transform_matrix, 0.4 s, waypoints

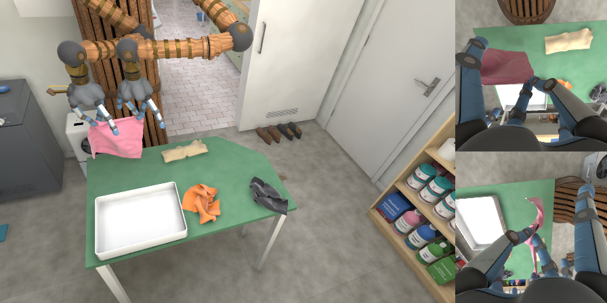R 440 -150 1160, 0 0 -100, -64 77 0, 0, tips 0 -8 181, 123 0 175, 0 12 182, -115 0 177. L 441 26 1159, 0 0 -100, -67 74 -1, 0, tips 0 8 181, 115 0 177, 1 -6 182, -115 0 177. Base. Camera 1378 15 1860, -64 30 -70, 34 94 9
right matrix: -0.767 -0.642 0.000 0.440 -0.642 0.767 -0.002 -0.150 0.001 -0.002 -1.000 1.160; gripper: 0.000; thumb: 0.000 -0.008 0.181; index: 0.123 0.000 0.175; middle: 0.000 0.012 0.182; ring: -0.115 0.000 0.177
left matrix: -0.742 -0.670 0.003 0.441 -0.670 0.742 -0.005 0.026 0.001 -0.005 -1.000 1.159; gripper: 0.000; thumb: 0.000 0.008 0.181; index: 0.115 0.000 0.177; middle: 0.001 -0.006 0.182; ring: -0.115 0.000 0.177
base: 0.000 0.000 0.000

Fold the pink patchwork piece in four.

right matrix: -0.760 -0.650 0.001 0.441 -0.650 0.760 -0.004 -0.150 0.002 -0.004 -1.000 1.165; thumb: 0.000 -0.007 0.177; index: 0.132 0.000 0.169; middle: 0.000 0.003 0.172; ring: -0.129 0.000 0.169
left matrix: -0.742 -0.670 0.002 0.442 -0.670 0.742 -0.003 0.027 0.001 -0.004 -1.000 1.164; thumb: 0.000 -0.013 0.168; middle: 0.000 0.023 0.165; ring: -0.116 0.000 0.177
